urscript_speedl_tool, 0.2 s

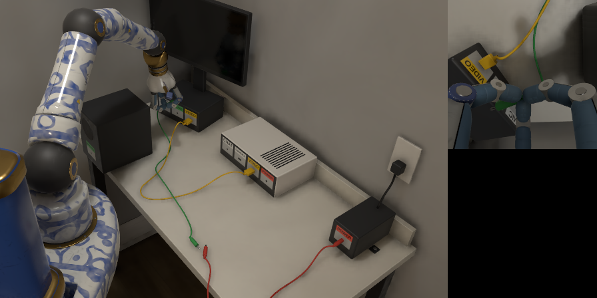R -152 886 1369, 11 98 14, -99 9 13, 4, tips 0 -10 133, 8 5 132, -8 6 134. Base. Camera 1000, 3 61 79, 100 -4 0

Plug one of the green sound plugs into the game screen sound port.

speedl(in_tool([-0.002, 0.004, 0.019, 0.00, 0.00, 0.02]), a=5)
rq_move(255)
set_thumb([0.000, 0.000, 0.000])
set_index([0.000, 0.000, 0.000])
set_middle([0.000, 0.000, 0.000])
set_base([0.000, 0.000, 0.00])
